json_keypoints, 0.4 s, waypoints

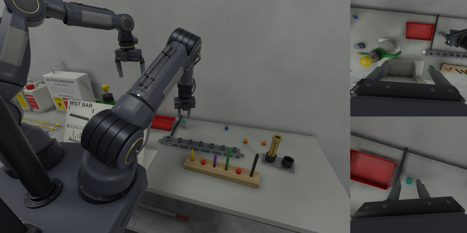R 636 -220 94, 26 10 -96, 37 -93 0, 41. L 514 6 349, 0 0 -100, 0 -100 0, 110. Base. Camera -203 -443 613, 81 27 -52, 30 -95 -3
{"right": {"points": [605.3, -232.3, 209.7, 624.7, -191.6, 94.4, 647.3, -248.2, 94.3]}, "left": {"points": [514.4, 5.9, 469.2, 514.3, -59.0, 349.1, 514.3, 71.0, 349.2]}, "base": [0.0, 0.0, 0.000]}

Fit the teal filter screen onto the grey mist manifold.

{"right": {"points": [605.8, -231.0, 160.5, 625.6, -190.4, 45.2, 648.1, -247.0, 45.2]}, "left": {"points": [514.6, 5.7, 469.1, 514.3, -59.1, 349.0, 514.4, 70.9, 349.2]}, "base": [-0.2, -0.1, 0.000]}
